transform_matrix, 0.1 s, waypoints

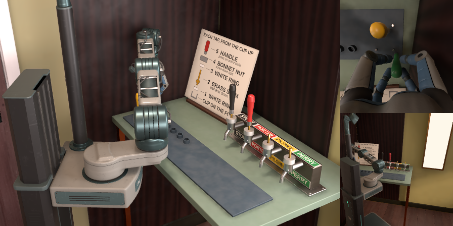R 172 576 98, 0 0 -100, 19 98 0, 32, tips 0 -27 156, 26 0 156, 0 25 156, -25 0 156. Base. Camera 382 -1356 1011, -6 88 -46, 100 6 -2
matrix: -0.981 0.193 -0.002 0.172 0.193 0.981 -0.003 0.576 0.001 -0.004 -1.000 0.098; gripper: 0.032; thumb: 0.000 -0.027 0.156; index: 0.026 0.000 0.156; middle: 0.000 0.025 0.156; ring: -0.025 0.000 0.156
base: 0.000 0.000 0.000

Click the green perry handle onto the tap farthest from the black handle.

matrix: -0.983 0.182 -0.004 0.172 0.182 0.983 0.000 0.576 0.004 -0.001 -1.000 0.064; gripper: 0.041; thumb: 0.000 -0.030 0.158; index: 0.030 0.000 0.157; middle: 0.000 0.029 0.157; ring: -0.031 0.000 0.158
